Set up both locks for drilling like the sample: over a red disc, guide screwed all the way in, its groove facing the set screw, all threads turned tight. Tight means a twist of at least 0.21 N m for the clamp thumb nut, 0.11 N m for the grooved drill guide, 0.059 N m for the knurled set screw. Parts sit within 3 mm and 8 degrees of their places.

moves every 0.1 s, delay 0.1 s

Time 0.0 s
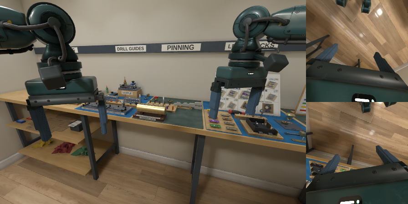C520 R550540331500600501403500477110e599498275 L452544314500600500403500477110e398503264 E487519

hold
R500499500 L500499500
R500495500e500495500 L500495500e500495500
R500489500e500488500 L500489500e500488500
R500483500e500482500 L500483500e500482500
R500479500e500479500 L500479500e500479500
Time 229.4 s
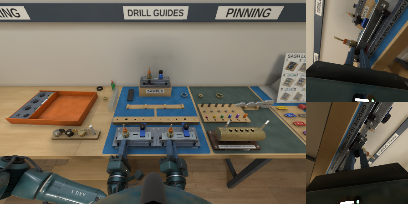C542 R516626327499500600429429499016e587612249 L465627326499500600517599500017e400592279 E500541

R501500500500500496510 L501500499500500454500
R501500500500500477500e502498507 L500500499500500444500e495507487
R499500500500500456500 L500500500500501443500
R499500500500500445500e501497511 L500500501500500443500
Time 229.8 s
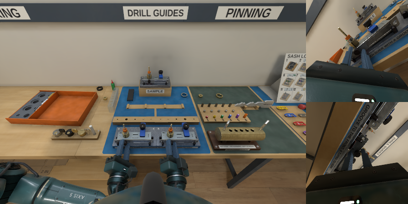C542 R516626327498500600421439499026e587611250 L465627326499500600563577501027e398595275 E500541

R499500500500500444500 L500500500500500443500
R500500500501500444500 L500499500500500443500e498506489
R500500500501500443500e501496511 L500500500500500443500
R500500500500500443500 L500500500500500443500
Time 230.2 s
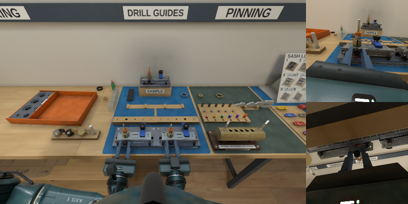C542 R516626327499500600401513499026e587610254 L465627326500500600600507500027e397597270 E500541

R500500500500500444500 L500500500500500444500
R500500500500500443500e502495512 L500500500500500444500e499505490
R500500500500499443500 L500500500500500444500
R500499501500499444500 L500500500500500444500
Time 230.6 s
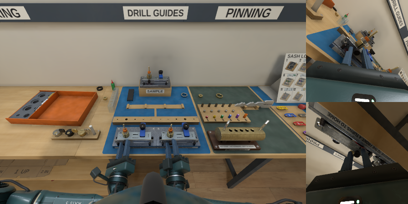C542 R516626327499500600442581499026e588608258 L465627326500500600573432500027e396600265 E500541

R500500500500500444500e500496511 L500500500500500443500e499504491
R500500500501500443500 L500500500500500443500
R500500500501500444500 L500500500500500443500
R500500500500500444500e500494513 L500500500500500443500e500504491
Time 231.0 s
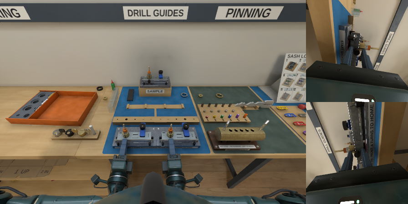C542 R516626327499500600519598500026e588606263 L465627326499500600501400500027e396601261 E500541

R500500500500499444500 L500500500500500443500
R500500500500499444500 L500500500500500444500
R500500500501500443500e498494513 L500500499500500451482e500503493
R499499500501500443500 L500499500500501488500
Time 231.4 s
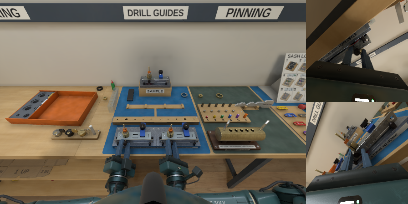C542 R516626327499501600584554501026e588604268 L465627326499500600428431499027e396603256 E500541

R500500501500500451482 L500500501500500529500
R500500500500500491500e500498503 L499500501500500551500
R500500500500500534500 L499500500500500556500
R500500500500500557500 L499500500501500557500e500495512
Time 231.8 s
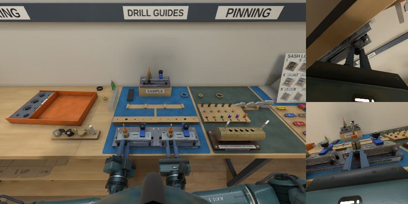C542 R516626327499500600600501501017e587602272 L465627326500500600442418500017e396603258 E500541

R500500500499500562500 L499500500501499557500
R500500500499500563500e501506487 L499500500501499557500
R500500500500501562500 L499500500500500556500
R500500500499501562500 L499499500500500556500e501494512
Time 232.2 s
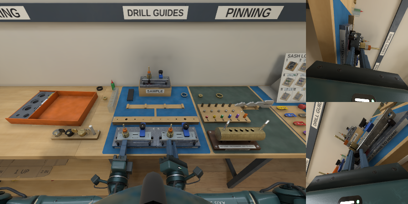C542 R516626327498500600565576501017e588605266 L465627326500500600520402500017e396601262 E500541

R500500500499501562500 L499499500501500555500
R500500500499501562500e499505489 L499499500501500555500
R500500500499500561500 L499499500501500556500
R500499500500500562500 L500499500501500556500e503494513
